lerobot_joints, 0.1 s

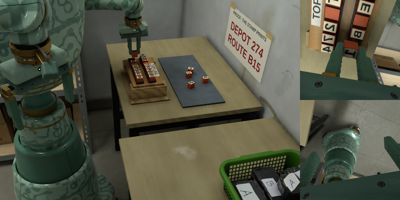R joints 102 46 -99 115 -118 103 -144, 410 -193 355, 0 0 -100, 0 -100 0, 110. L joints -46 2 46 132 71 -112 -30, 63 437 120, 2 1 -100, -58 -81 -2, 23. Torso joints 430. Base. Camera 906 -446 760, -52 61 -59, 75 66 2
{"right_j1.pos": 102.1, "right_j2.pos": 46.3, "right_j3.pos": -98.8, "right_j4.pos": 114.8, "right_j5.pos": -117.6, "right_j6.pos": 102.9, "right_j7.pos": -144.3, "right_grip.pos": 100, "left_j1.pos": -46.3, "left_j2.pos": 2.1, "left_j3.pos": 45.9, "left_j4.pos": 132.4, "left_j5.pos": 70.9, "left_j6.pos": -112.1, "left_j7.pos": -29.5, "left_grip.pos": 21, "t1.pos": 430.4, "forward.pos": 0.0, "left.pos": 0.0, "turn_left.pos": 0.0}

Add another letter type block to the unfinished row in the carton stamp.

{"right_j1.pos": 102.1, "right_j2.pos": 46.3, "right_j3.pos": -98.8, "right_j4.pos": 114.8, "right_j5.pos": -117.6, "right_j6.pos": 102.9, "right_j7.pos": -144.3, "right_grip.pos": 100, "left_j1.pos": -47.2, "left_j2.pos": 0.5, "left_j3.pos": 45.3, "left_j4.pos": 133.1, "left_j5.pos": 69.3, "left_j6.pos": -110.7, "left_j7.pos": -31.2, "left_grip.pos": 0, "t1.pos": 430.3, "forward.pos": 0.0, "left.pos": 0.0, "turn_left.pos": 0.0}
